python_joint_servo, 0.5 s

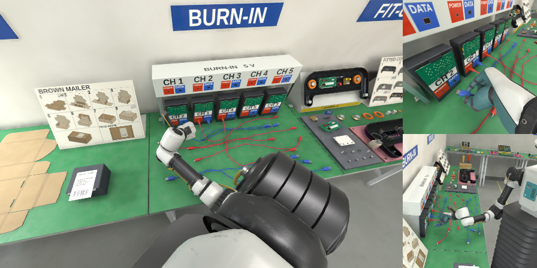R joints 7 9 93 -39 -76 122, 480 -415 79, 63 -16 -76, -26 -97 0, 3, tips 15 33 124, 16 58 125, 7 45 63, -10 43 56, -22 42 51. Torso joints 370. Base. Head -49 49. Camera 53 -62 688, 42 -50 -76, -75 -66 2
arm.servo_j([0.114, 0.158, 1.630, -0.672, -1.322, 2.129])
arm.gripper.move(0.003)
arm.move_thumb(0.015, 0.033, 0.124)
arm.move_index(0.016, 0.058, 0.125)
arm.move_middle(0.007, 0.045, 0.063)
arm.move_ring(-0.010, 0.043, 0.056)
arm.move_little(-0.022, 0.042, 0.051)
torso.move(0.370)
base.move(0.000, 0.000, 0.000)
head.move(-0.851, 0.848)

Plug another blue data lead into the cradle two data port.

arm.servo_j([0.339, 0.130, 1.240, -0.791, -1.476, 2.468])
arm.gripper.move(0.000)
arm.move_thumb(0.016, 0.038, 0.122)
arm.move_index(0.017, 0.051, 0.123)
arm.move_little(-0.021, 0.041, 0.052)
base.move(0.000, 0.000, -0.001)
